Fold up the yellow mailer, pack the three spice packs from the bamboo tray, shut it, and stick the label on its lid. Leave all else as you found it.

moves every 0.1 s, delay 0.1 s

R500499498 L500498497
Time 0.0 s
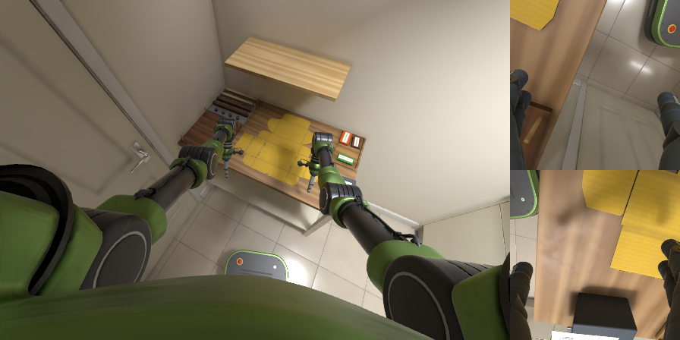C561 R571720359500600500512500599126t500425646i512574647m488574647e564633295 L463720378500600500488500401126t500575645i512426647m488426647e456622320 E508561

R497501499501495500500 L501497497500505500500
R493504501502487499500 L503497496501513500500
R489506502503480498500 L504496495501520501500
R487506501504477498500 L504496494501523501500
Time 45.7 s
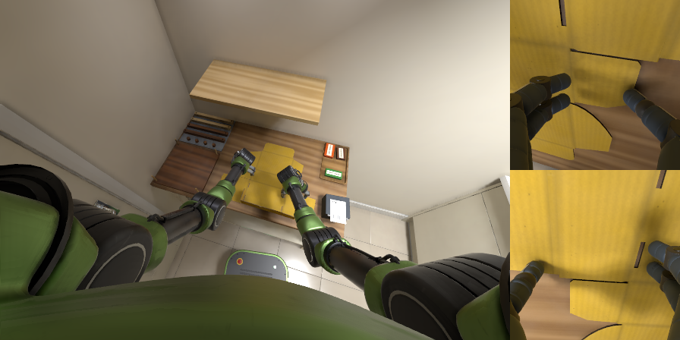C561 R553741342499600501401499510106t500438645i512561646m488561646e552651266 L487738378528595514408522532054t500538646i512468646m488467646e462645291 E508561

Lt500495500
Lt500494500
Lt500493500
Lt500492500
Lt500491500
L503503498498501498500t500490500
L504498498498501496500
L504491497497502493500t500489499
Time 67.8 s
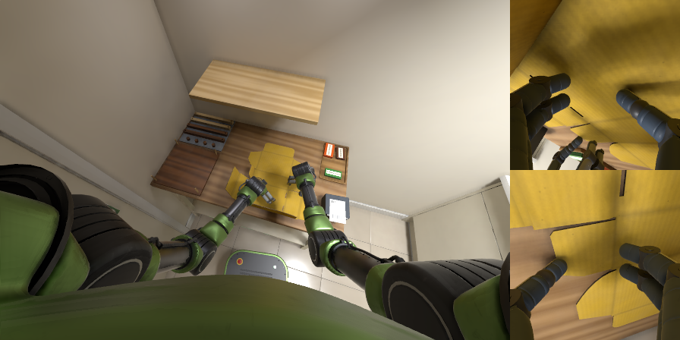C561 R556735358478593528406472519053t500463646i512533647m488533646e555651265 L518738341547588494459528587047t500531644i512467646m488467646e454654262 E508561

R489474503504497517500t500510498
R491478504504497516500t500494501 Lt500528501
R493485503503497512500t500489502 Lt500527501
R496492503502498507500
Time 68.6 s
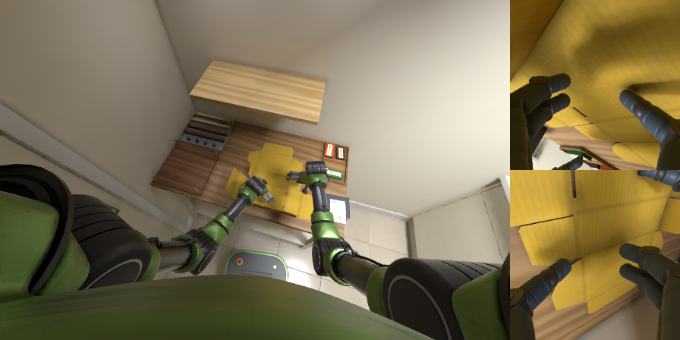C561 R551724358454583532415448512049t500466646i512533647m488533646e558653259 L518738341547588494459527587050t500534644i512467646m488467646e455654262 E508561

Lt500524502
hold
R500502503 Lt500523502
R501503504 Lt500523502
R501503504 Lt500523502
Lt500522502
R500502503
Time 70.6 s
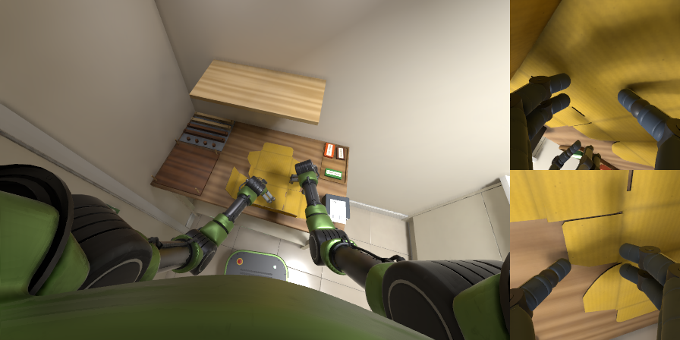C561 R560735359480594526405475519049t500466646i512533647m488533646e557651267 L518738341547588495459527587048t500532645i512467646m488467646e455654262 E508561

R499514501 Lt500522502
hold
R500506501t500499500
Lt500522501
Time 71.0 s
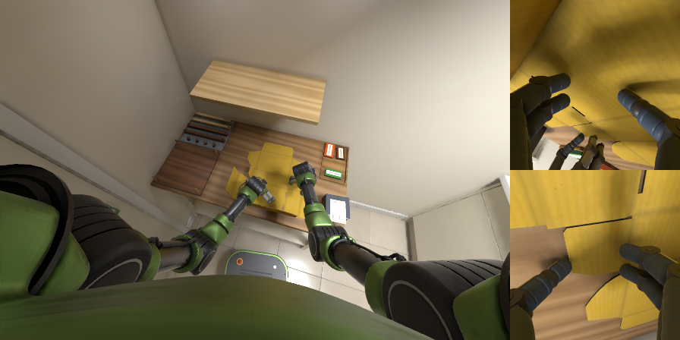C561 R559739360482595526405476519048t500467645i512533647m488533646e556650269 L518738342547588495459527587048t500533646i512467646m488467646e455654262 E508561

Rt500498500 Lt500522501
Lt500523501
hold
Rt500497501
hold
R497505502
R494505503
R491505504t500497502
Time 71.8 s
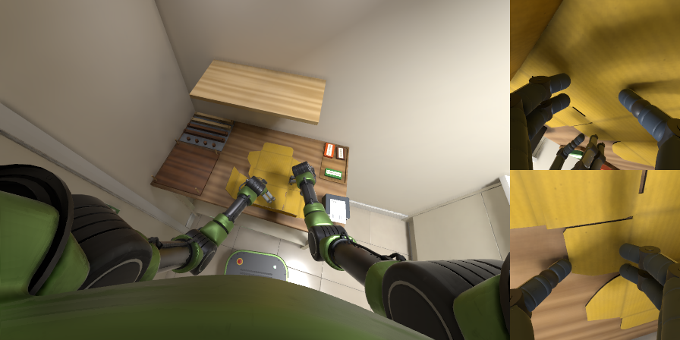C561 R559739360482595526405477519049t500467645i512533647m488533646e556650270 L518738342547588495459527587049t500533645i512467646m488467646e455654262 E508561

R490505504
R492506503
Rt500502501
Rt500504500
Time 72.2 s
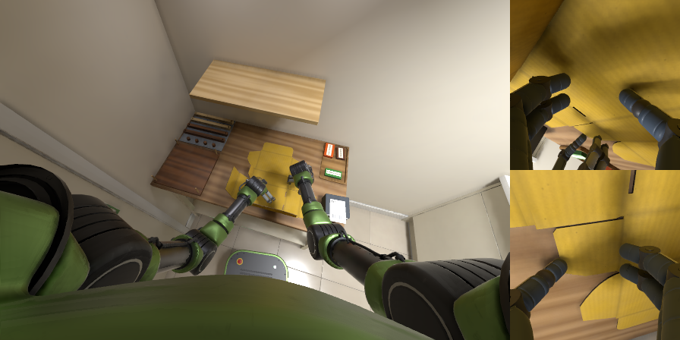C561 R557738361483595526404478519054t500462646i512533647m488533646e555649271 L518738342547588495459527587049t500534645i512467646m488467646e455654263 E508561

Rt500505500
Rt500506500
hold
R498506501t500506500
hold
R498505501t500506500
R497500501500499504500
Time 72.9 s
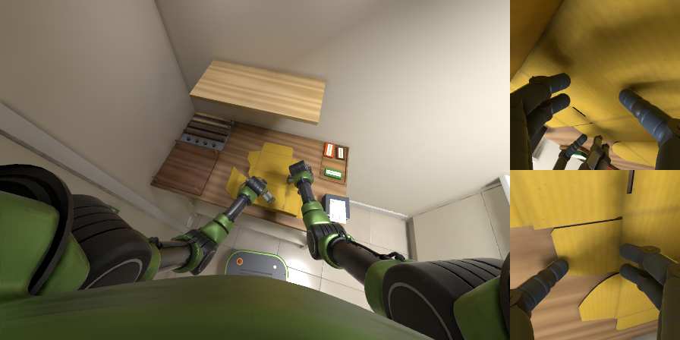C561 R557739361483595526404478519052t500464646i512533647m488533646e555649271 L518738342547588495459527587049t500534645i512467646m488467646e455654263 E508561

R497494501501498507500t500507499
R497486501502498511500
R496478501503497514500t500509499
R494474502504497516500t500510498
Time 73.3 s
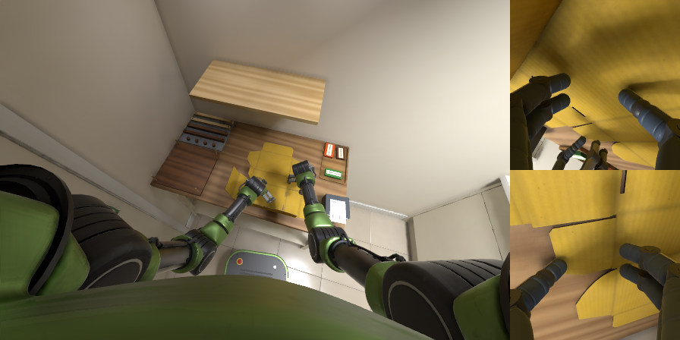C561 R556736360476593527406471517054t500462646i512533647m488533646e556650268 L518738341547588495459527587049t500533645i512467646m488467646e455654262 E508561

R491474503505496517500t500512498
R488477503504496517500t500513498
R487482504504497515500t500514498
Rt500515498
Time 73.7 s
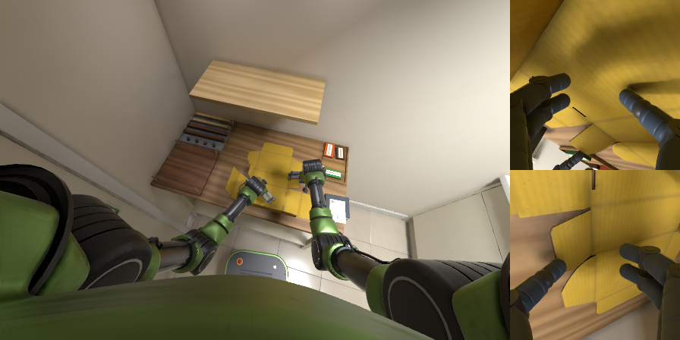C561 R554725361458586530412453512053t500463645i512533647m488533646e558652263 L518738342547588495459527587050t500534645i512467646m488467646e454654263 E508561

Rt500514498
R493504502500499504500t500511499
Rt500506500 Lt500521502
Rt500501501
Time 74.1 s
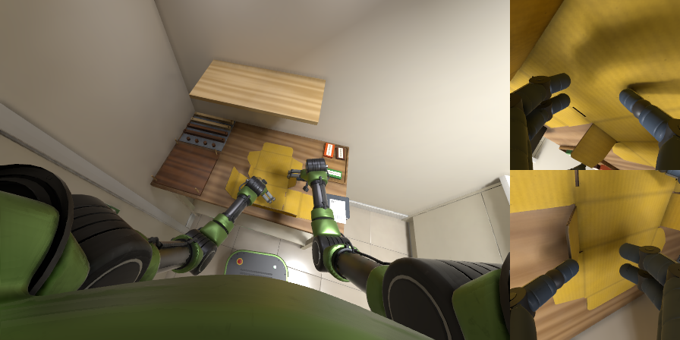C561 R553723361455584531414450510039t500476643i512533647m488533646e558652262 L518738342547588495459527587050t500534645i512467646m488467646e455654263 E508561

Rt500496502
R503507498t500492503
R514507496499500500500t500489504 L499516495
R522515495498501497500t500488504
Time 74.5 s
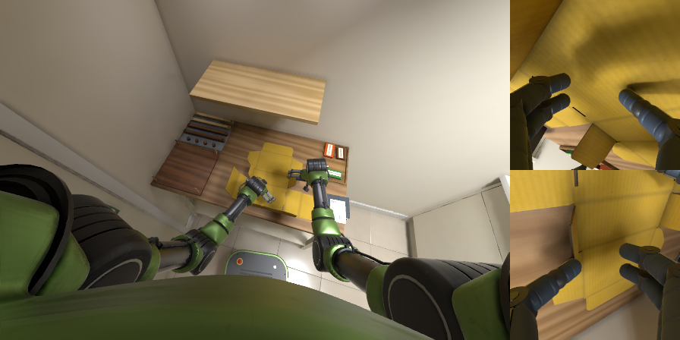C561 R553723361454583531414449510040t500476644i512533647m488533646e559652262 L518738342547588495459527587049t500533645i512467646m488467646e455654262 E508561

R526527495497502494500t500491502 L499515495
R522534497497502492500t500496500 Lt500521502
R513535498497502491500t500499499
R500527502498502492500
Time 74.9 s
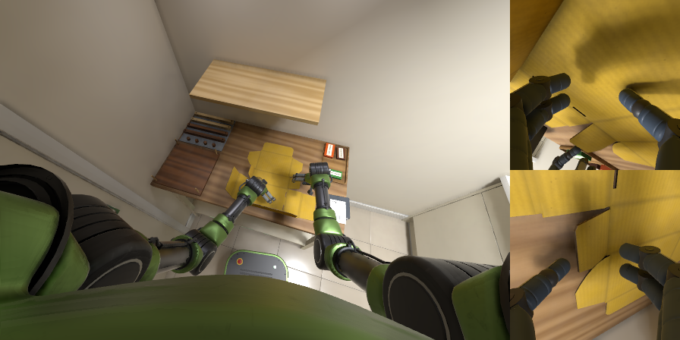C561 R561732359460587529411455513050t500465646i512533647m488533646e560652262 L518737341547588494459528587049t500534645i512467646m488467646e455654262 E508561

R489516505499501494500
R481503506499501496500
R478493507499501497500
R476483508
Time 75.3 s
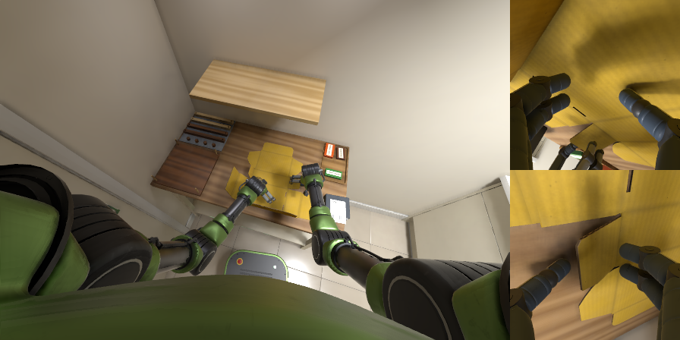C561 R558737360467590529409462515050t500466646i512533647m488533646e558651266 L518738341547588494459528587049t500534645i512467646m488467646e455654262 E508561

R475475508500500500500
R470474509500499502500
R466477510500499503500
R462487512500499503500t500501500
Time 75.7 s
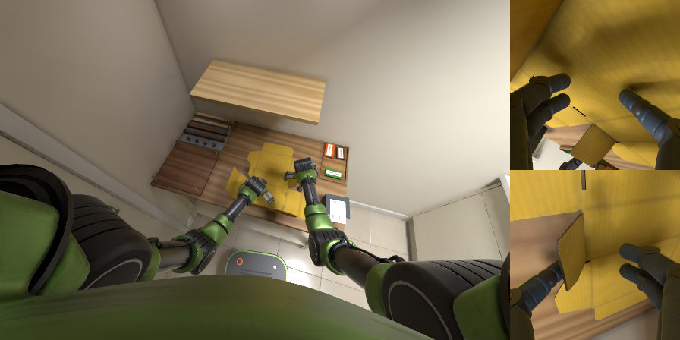C561 R547728362467590529409462515051t500465646i512533647m488533646e555651266 L518738341547588494459528587050t500534645i512467646m488467646e455654262 E508561

R460497512501499503500
R462508511t500502500
R468516510
R475519508500500502500t500503500
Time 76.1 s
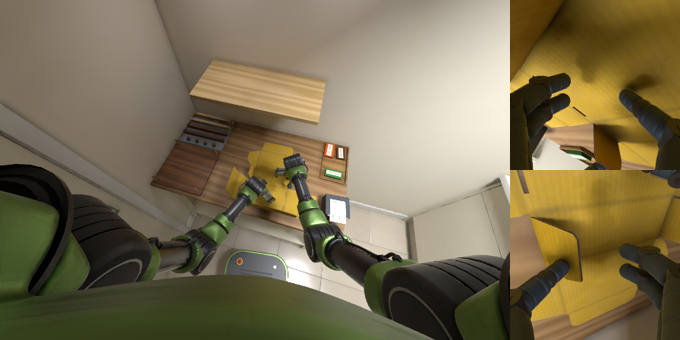C561 R536728365465589529410460514051t500465646i512533647m488533646e553650269 L518738341547588494459528587049t500534645i512467646m488467646e455654262 E508561

R482519506
R489514504500500501500
Rt500501499
hold
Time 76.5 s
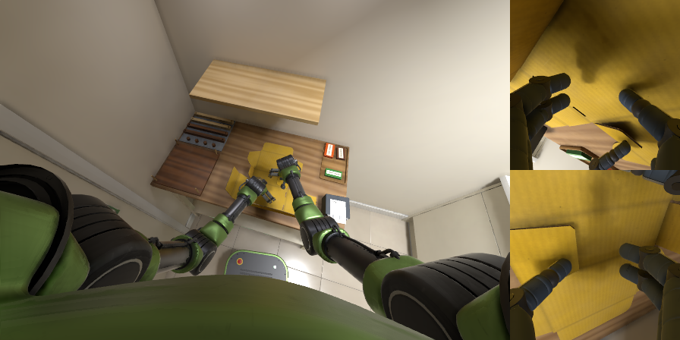C561 R530733367464589529410459514048t500467646i512533647m488533646e550648274 L518738341547588494459528587049t500534645i512467646m488467646e455654262 E508561

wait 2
Rt500499500
hold
Rt500499501
R501501500
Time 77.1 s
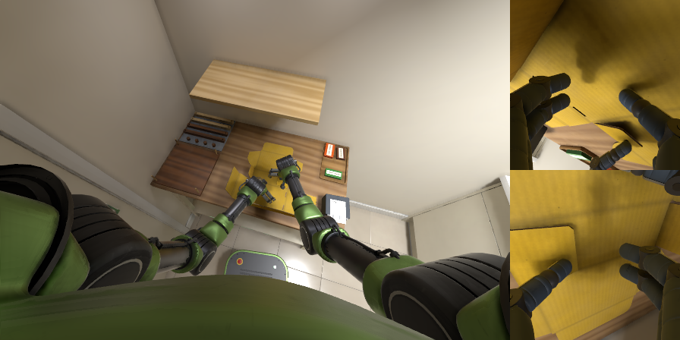C561 R529733367464588529410459514048t500467645i512533647m488533646e550647274 L518738341547588494459528587049t500534645i512467646m488467646e455654262 E508561

Rt500498501
hold
hold
R507496500499500498500t500505500i500495500m500495500
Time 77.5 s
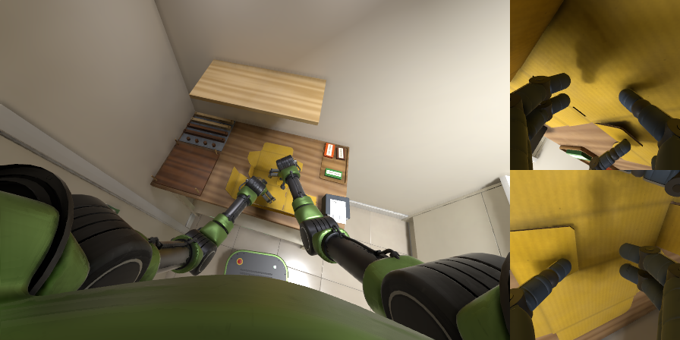C561 R529733367464588529410459514049t500466646i512533647m488533646e550648274 L518738341547588494459528587049t500534645i512467646m488467646e455654262 E508561

R513491498499501497500
R518489497498501495500t500505500i500495500 Lt500522501
R520490497497501495500t500505500i500495500m500495500
R520493497496501494500t500505500i500495500m500495500
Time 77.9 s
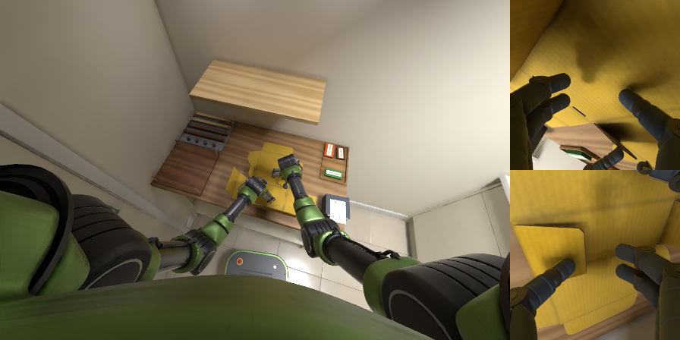C561 R534730366468590528409462515040t500471646i512528647m488528646e551648272 L518738341547588494459528587049t500534645i512467646m488467646e455654262 E508561

R519496497496501494500t500505500i500495500
R518499497496502494500t500505500i500495500m500495500
R517501498496502494500t500505500i500495500m500496500
R515502498495501494500t500505500i500495500m500496500
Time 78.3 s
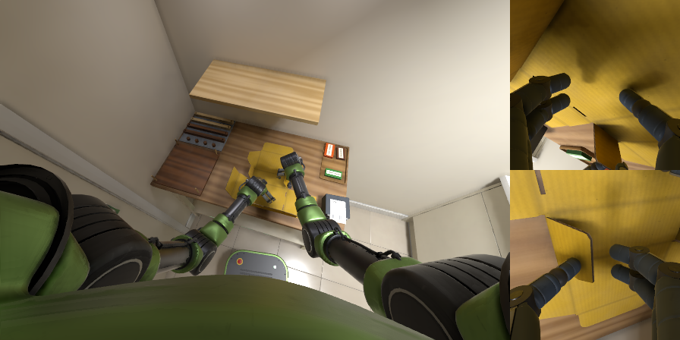C561 R540729364474593525406469518028t500477646i512522647m488523646e552648272 L518738341547588494459528587050t500534645i512467646m488467646e455654262 E508561

R514503499495501495500t500505500i500495500m500496500
R513504499496501495500t500505500i500495500m500496500
R512503500497501496500t500505500i500495500m500496500
R509503499t500505500i500495500m500496500 Lt500521502
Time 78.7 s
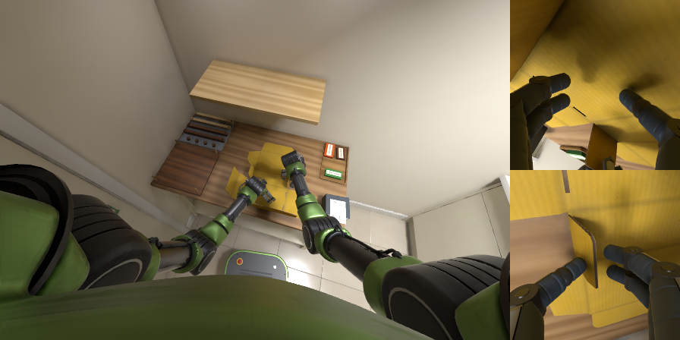C561 R545730363481596520405476521017t500483646i512517647m488518646e552648274 L518738341547588494459528587050t500534645i512467646m488467646e455654262 E508561

R506502500498500498500t500505500i500495500m500496500
R504502500t500505500i500495500m500496500
R504502500t500505500i500495500m500496500
R504502500t500506500i500495500m500496500
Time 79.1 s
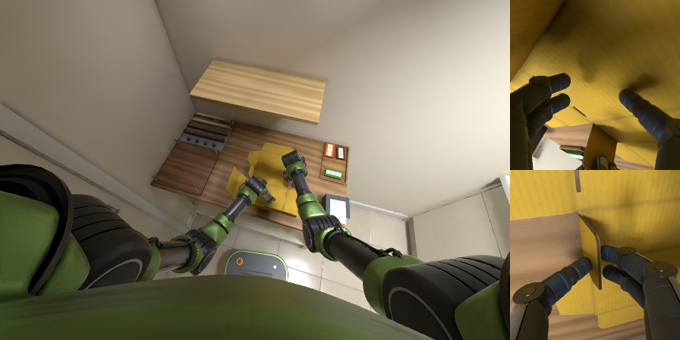C561 R547730363483597519405479521005t500490646i512510647m488514646e552647275 L518737341547588494459528587049t500534646i512467646m488467646e455654262 E508561

R504502500t500505500i500495500m500495500
R504502500t500500499i500499499m500495500
Ri500499499m500495500
R503502501t500504498i500496498m500499499
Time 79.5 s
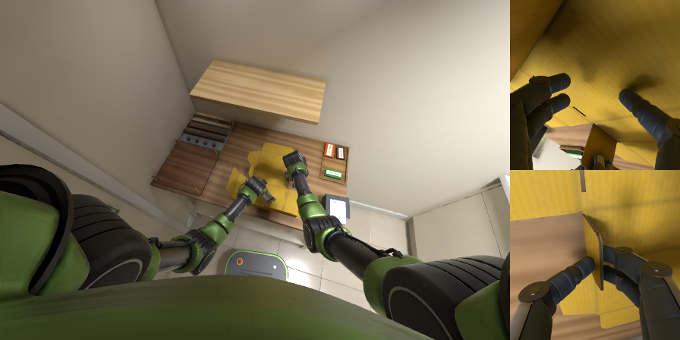C561 R549730363483597519405479521001t500491646i512509647m488510647e552647275 L518737341547588494459528587049t500534646i512467646m488467646e455654262 E508561

Rt500509497i500494498m500498498 Lt500522501
Rt500513495i500491497m500496497
R500501501t500512495i500490496m500493497
Ri500489496
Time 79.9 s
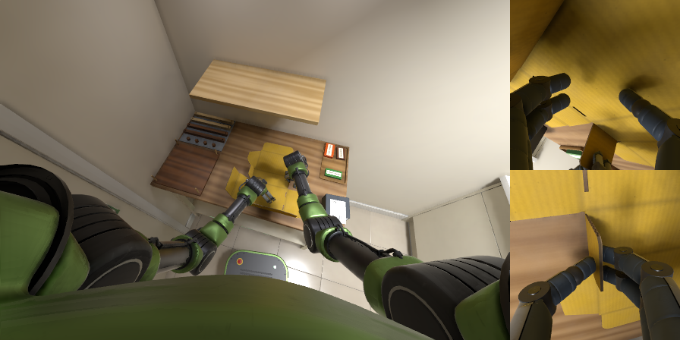C561 R549731362483597519405479521000t500494645i512509647m488510646e553647275 L518737341547588494459528587049t500534646i512467646m488467646e455654262 E508561

hold
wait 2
R498496493502500499500
R496491485504500499500
R494489478505500499500
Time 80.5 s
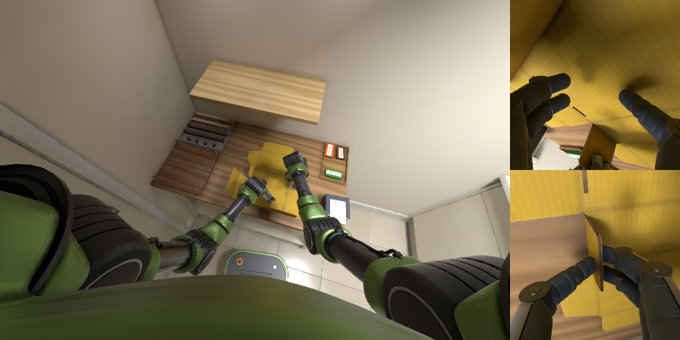C561 R549730361483597520404479521000t500494645i512509647m488509646e552648274 L518737341547588494459528587049t500533646i512467646m488467646e455654261 E508561

R493491474505500499500 L499516495
R492494471505500498500
R492498469505500498500
R492503470505500499500 Lt500523501
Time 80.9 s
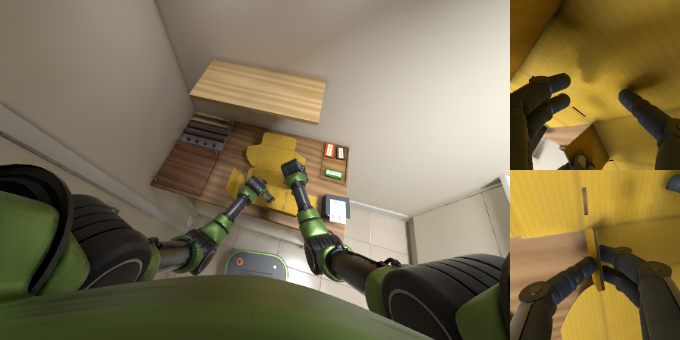C561 R546727353485595527404480520000t500494645i512509647m488509646e553652261 L518738341547588494459528587049t500533646i512467646m488467646e455654261 E508561

R492508471505500499500
R493513472505500499500
R494517474
R495520478499499500500
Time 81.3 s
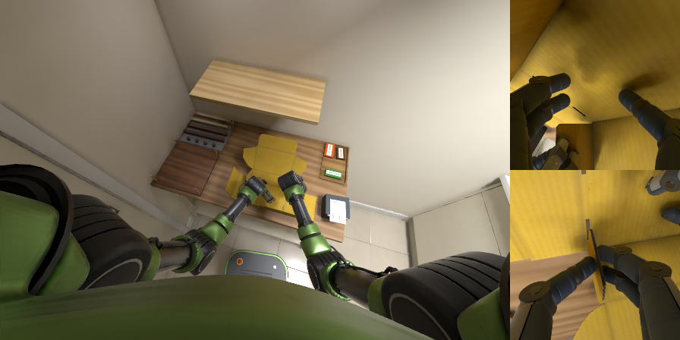C561 R544729344487593533404480519000t500494645i512509648m488509646e555654249 L518738341547588494459528587049t500533646i512467646m488467646e455654262 E508561

R497521484495499501500
R499522492490500503500
R500521498487500504500
R501521501488500503500t500508497i500488494m500492497 Lt500523500
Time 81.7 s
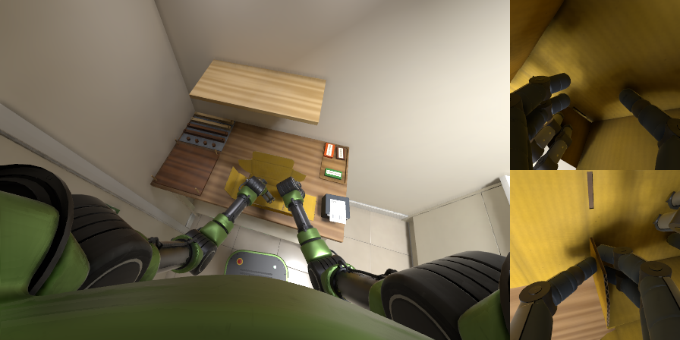C561 R543735339485595528404479519000t500495644i512510648m488510646e555655247 L518738341547588494459527587050t500534646i512467646m488467646e455654262 E508561

R501521502491500502500 L499516496
R501523501
R501522501 Lt500521501
R501517501
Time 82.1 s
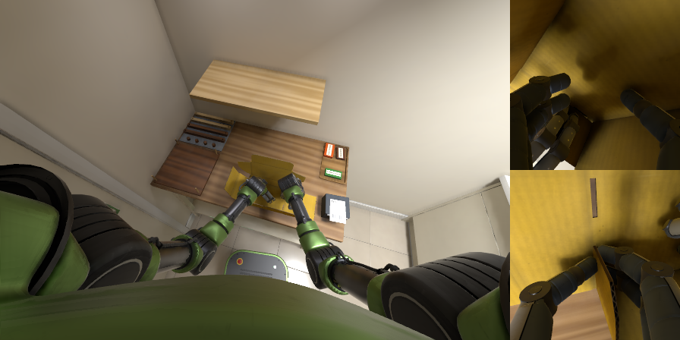C561 R543739340483597520405479521000t500496644i512510647m488510646e554654254 L518738341547588494459528587051t500535645i512467646m488467646e455654263 E508561

Rt500509496i500489496
hold
Lt500520502
hold
hold
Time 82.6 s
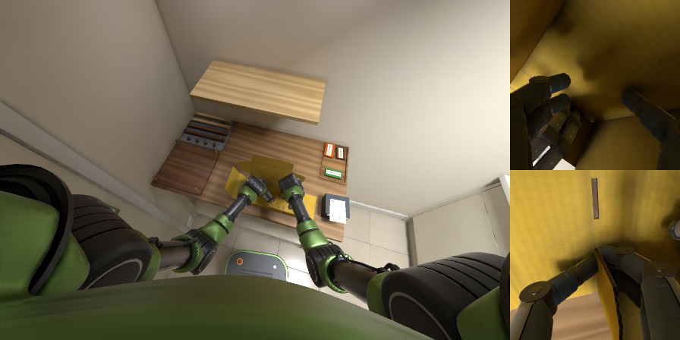C561 R543740340483597520405479522000t500496644i512510646m488511646e554654255 L519738342547588494459527587051t500535645i512467646m488467646e455654263 E508561

L500509498495499500500t500522501i500498500m500499500
L502501499t500522501
L502489500495498500500
L502476500
L501459499t500509499
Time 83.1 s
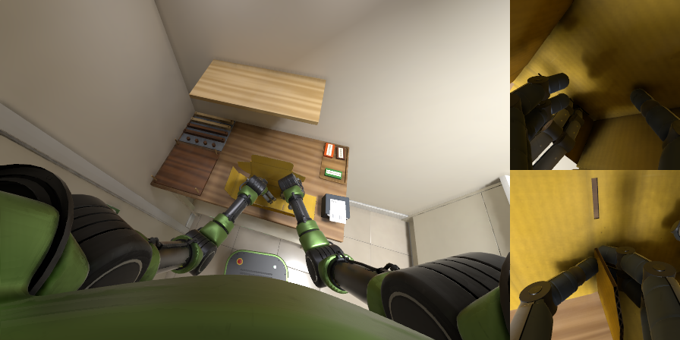C561 R543740339482597519405478521000t500496643i512510646m488511646e554654254 L519735340547588493458530586068t500551647i512466646m488466646e455654262 E508561

L498446498499500499500t500488499
L487444502503498497500t500482499
L473450508506497496500t500483499
L458461515509495495500t500490499
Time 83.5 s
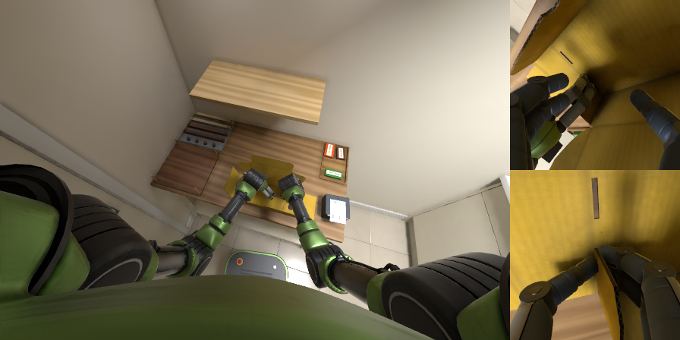C561 R543740339482597519405478521000t500496643i512511646m488511646e554654253 L517718340549587494457529585059t500542646i512466646m488466646e452655257 E508561

L447469520511493495500
L442475523512492495500t500498500
L443476524512492496500
L454480527510493497500
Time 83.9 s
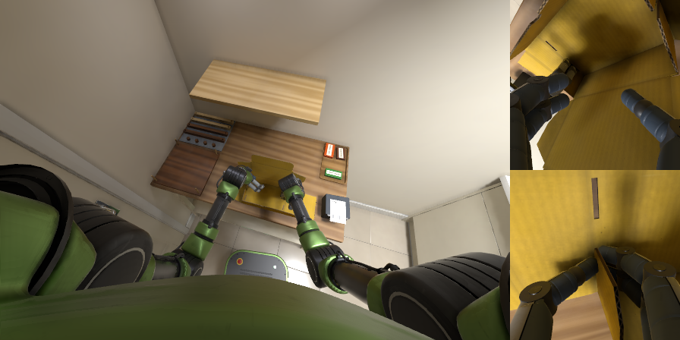C561 R543740339482597519405479522000t500496643i512510646m488511646e554654253 L499707346554584509452521585053t500536645i512466646m488466646e447655248 E508561

L468484530508495498500
L484490533505497499500
L495495533
L502499528
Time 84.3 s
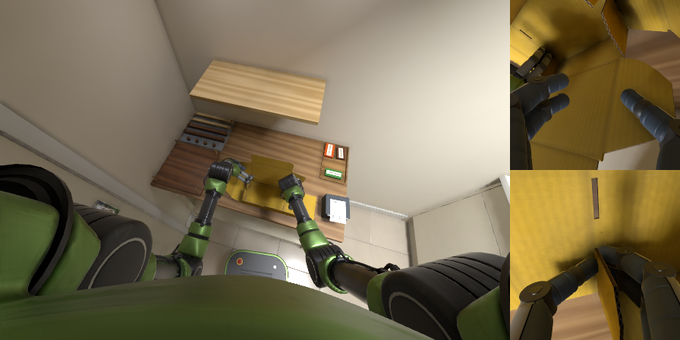C561 R543740339483597519405479522000t500496643i512510646m488511646e554654254 L489701356555581520448515584053t500536645i512466646m488466646e447655246 E508561

L504500523
L504501515
hold
Lt500502500
